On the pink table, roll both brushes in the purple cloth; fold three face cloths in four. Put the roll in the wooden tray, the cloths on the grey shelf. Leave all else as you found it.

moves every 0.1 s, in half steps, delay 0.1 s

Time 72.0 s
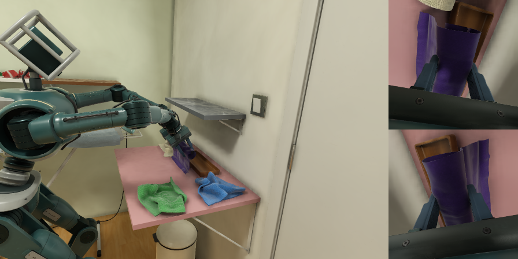C516 R498601507551583522424556467043e454540423 L487602535550583522576445534044e395540559

R479540493499498502500 L485538493499500502500
R470552489495498511500 L474550488496500509500
R465550486493498516500 L469548486493500515500
R461544485491498520500 L465544484492500518500
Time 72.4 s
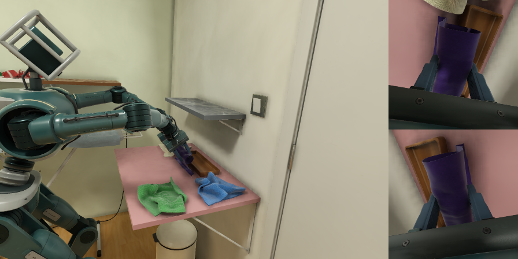C516 R493610504546586520421551466043e455544422 L482611533546587520579450535044e395544560

R461542485490500522500 L465540484494500519500e503510497
R461540485489500524500e500512504 L464538482492500523500e504510495
R461536485488498526500 L464534482488500526500e507514494
R461530485488498527500 L466530483488500527500
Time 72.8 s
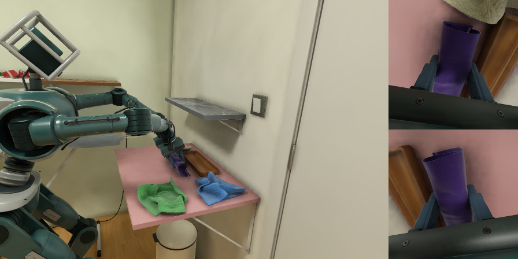C516 R485618501531594514414534463042e456547422 L474619529531594514586466538044e396546560

R461528485487498529504 L465528484488500527500
R461524485487498529500 L465526484487500529500
R463520485487498529500 L465520484488500527500
R468514488489498524500 L472514485490498522500
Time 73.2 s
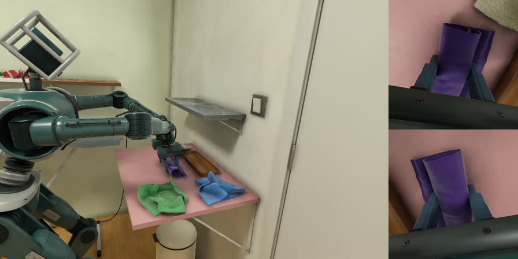C516 R477623498511599505409512461042e456551424 L466624526511599505591488539044e397550559

R476510489492498518500 L481510489493500516500
R487504494 L492504494496500509500
L497502497
hold
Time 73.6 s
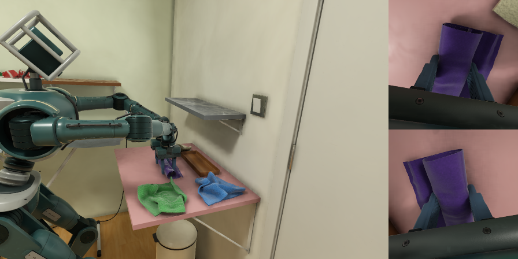C516 R474625496504600501408504460042e456552424 L463626525503600502592497540044e398552558

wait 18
L503500499498500499504
R499500502500500500510 L502500501498500499510
R499500502500500500504 L502500501500500500503
R500500500500498500508 L502500501500500500503
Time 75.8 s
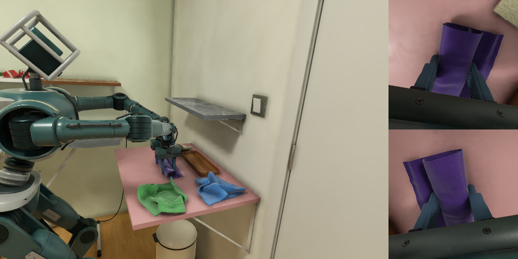C516 R474625497503600501408504461047e456552425 L463626525503600501592497540052e397552558

hold
L498502499
hold
R501498498500500500503 L500500500500500500504
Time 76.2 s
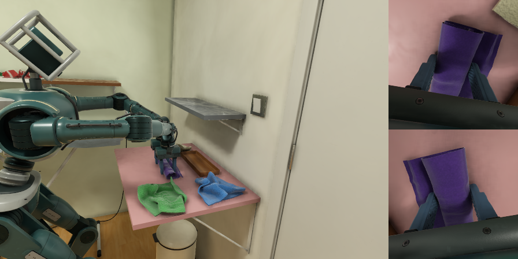C516 R474625496503600501409504460050e456552424 L463626525503600501592497540051e397552558

R501496498 L500496500
R500486500499500502500 L500486500
R500470500 L500470500499500502500
R502462501499502502500 L500462500
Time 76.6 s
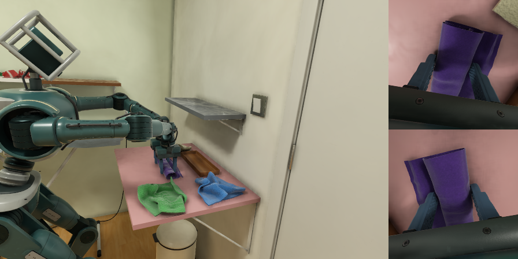C516 R474622496502600501409503460053e456551424 L463624525503600501592497540055e397551559

R500466500e497478501 L500466500499500502500e501476498
R498474499499500502494 L496474498498500504494e498482499
R495486498 L493486497
R491494496499500502494 L491494496499500502494
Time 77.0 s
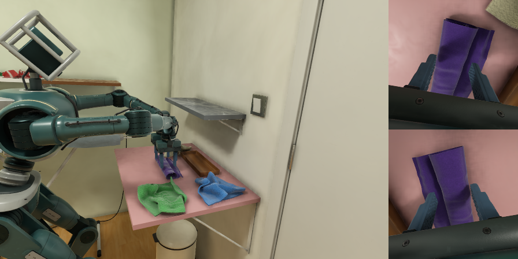C516 R473616496501600501408502460047e455547424 L462617524501600500592499540049e397548559

R487498494499500502494 L489496495
R487498494499500502494 L487498494499500502494
R489500495499500502494 L487502494
R488504497499500502494 L489504495500500500494
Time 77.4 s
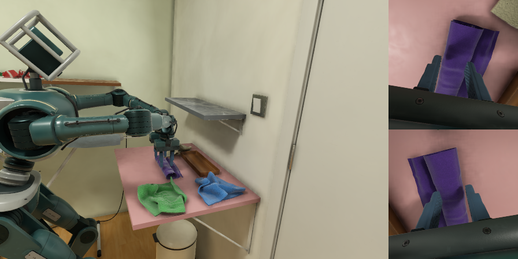C516 R471615495500600500408500460035e456547423 L460616523500600500592500540037e396547560

R489508495500500500494 L491506496
R493508497500500500494 L495508498500498500494
R496510498500500500494 L496510498
R500512500500500500494 L498512499500500500494
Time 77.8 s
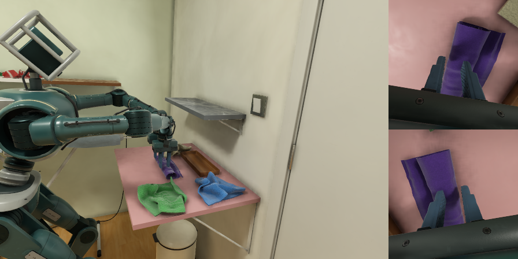C516 R469617494500600500408500460023e456548422 L458618522500600500592500540025e395548561

R500512500500500500494 L500512500
R500512500500500500494 L500512500500500500494
R500510500500500500494 L500510500
R500506500500500500495 L500508500500500500496
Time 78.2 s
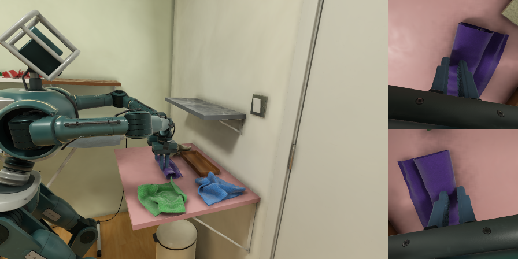C516 R469619494500600500408500460011e456549422 L458620522500600500592500540013e396549561

R500504500500500500497
R500504500500500500497 L500502500500500500497
hold
hold
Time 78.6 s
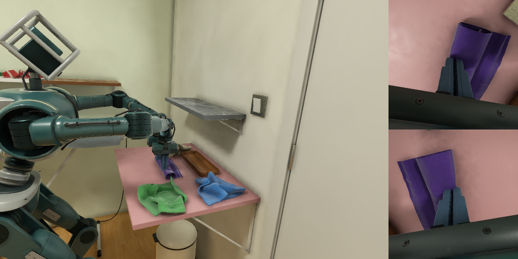C516 R469619494500600500408500460001e456549422 L458621522500600500592500540000e396549561

hold
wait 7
L502502501
R502504501 L504506502
R508504501 L507504503
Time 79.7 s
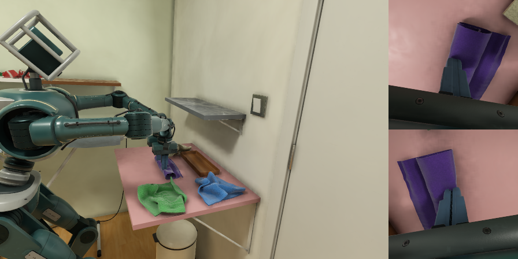C516 R469619495501600500408501460001e456549422 L459621523501600500592500540000e396550560

R512504503 L513502506
R515504507 L516502507
R520504509 L518500508
R522504510 L520500509
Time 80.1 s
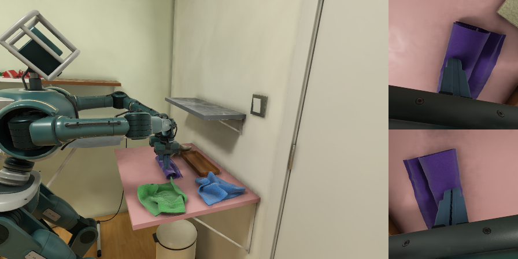C516 R472619496500600500408500460001e455550424 L462621524500600500592500540000e397550559

R523504508 L522500510
R521506507 L520502509
R518506508 L518502508
R518504508 L518504508
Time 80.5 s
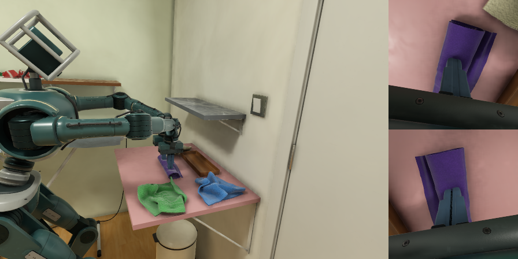C516 R477619498500600500408500460001e455551427 L466621526501600500592499540000e399551556

R518504508 L518504508
R518504508 L518504508e512498483
R519504506 L518504508
R521504507 L520504509
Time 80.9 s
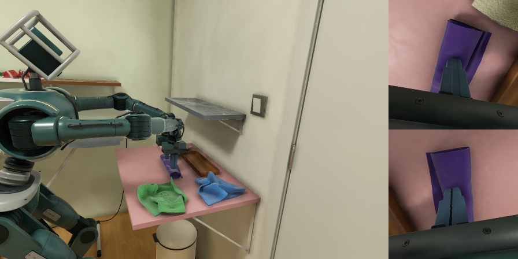C516 R481620499500600500408500460001e454553430 L470620527501600500592500540000e401551553

R520502509e494502517 L517506510
R518502508e494500517 L516506509501500503500
R518502508e494504517 L516508509
R518502508e494502519 L518508508
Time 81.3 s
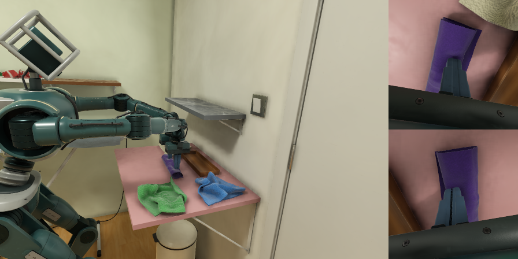C516 R485620501500600500408500460001e453553434 L474620529500600500592500540000e403553550

R518502508e493502521 L518506508
R520502509 L518508508
R520502509 L517506510
R514502508 L515506507
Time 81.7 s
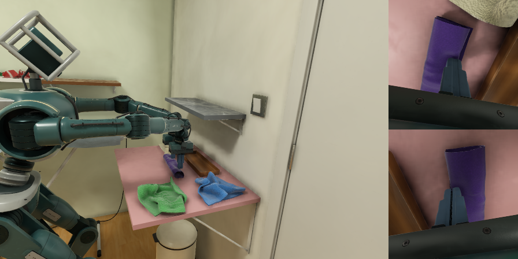C516 R489620503500600500408500460001e451555439 L478620531500600500592500540000e405554545

R509502504 L509506504
hold
L502504501
hold
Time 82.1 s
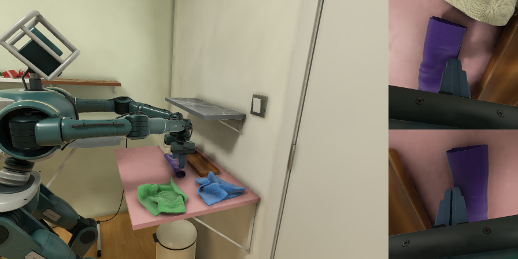C516 R490620503500600500408500460001e450555440 L479620531500600500592500540000e406555543

hold
R501484498502500495500 L497488501503500493500
R496470494505500489507 L491474500506500487507
R480458482505496489500 L474460495503498488500
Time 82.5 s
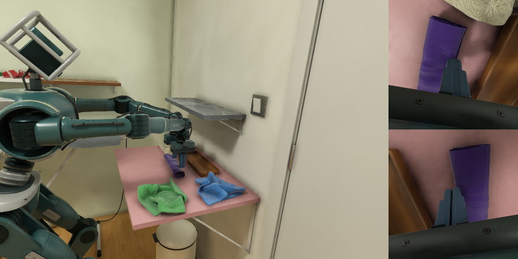C516 R490617503504600502408504460002e452552436 L478618532504600502591495540004e404552548

R464456468503494493507 L456456485501494492506
R453456454502492496500 L439458479502492496500e461454553
R443462446501492498506 L429466472501492498506e459456547
R441470445499492497500 L425472471499492497500e461464542
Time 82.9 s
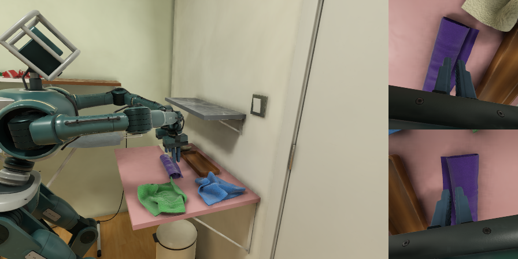C516 R480608494509600504411510455014e456543420 L466609527509600504589490545015e396543559

R441478445498492499504 L424476468500492500504e465472535
R444482449498490504500 L424480468498490504500e471476526
R446484449497488507505 L424482468498488505504e472478523
R449486453496486509500 L424484468497486507500e477480516
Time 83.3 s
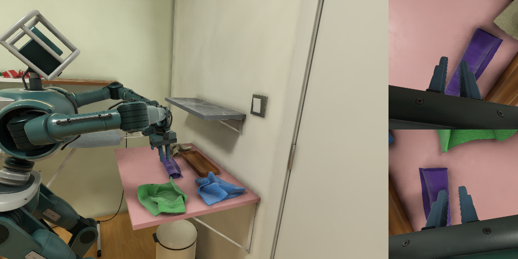C516 R468604482508600504415508449023e456539406 L450605520508600504585491551023e389537566

R450488455496486509504 L425486466496486509505e481484513
R451492454496488509500 L423488465496488509500e481486513
R452494456495488506500 L424490468496488509500e482486511
R463496466496490505500 L439494475497490507500
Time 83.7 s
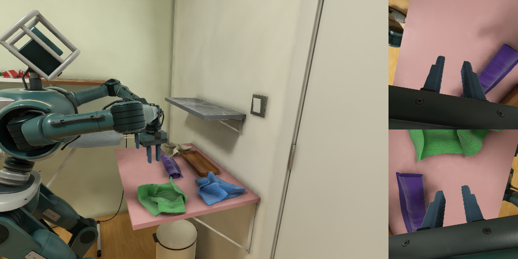C516 R457602472502600501420502440027e454537397 L433602513502600501580498560028e384534569

R474498475498492505500 L456498480498494505500
R488500488 L478500490
R495502496499500502503 L493500497499498502503
hold
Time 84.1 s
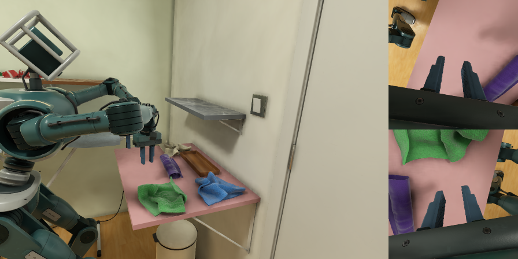C516 R454601469500600500422500438027e454538394 L427601511500600500578500562029e383533569

hold
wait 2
B500499500
B499496500
B498491500
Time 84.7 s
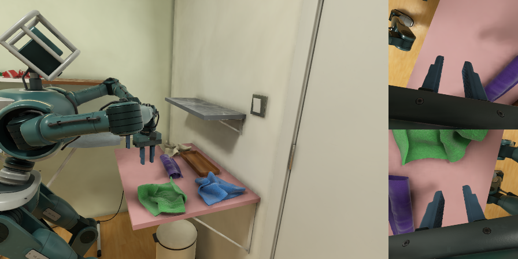C516 R454601469500600500422500438030e454538394 L427601510499600500578500562031e383533569

B498485500
B497480500
B496477500
B495473501
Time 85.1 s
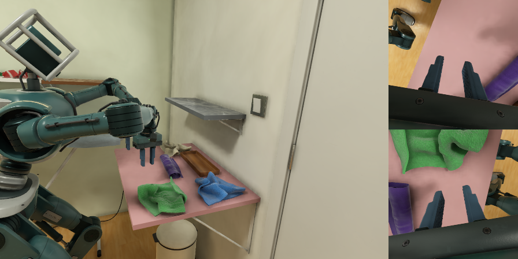C516 R455602462500600500422500438030e456538386 L429602504499600500578500562031e385533561

B495470501
B495467500
B495465500
B494463501
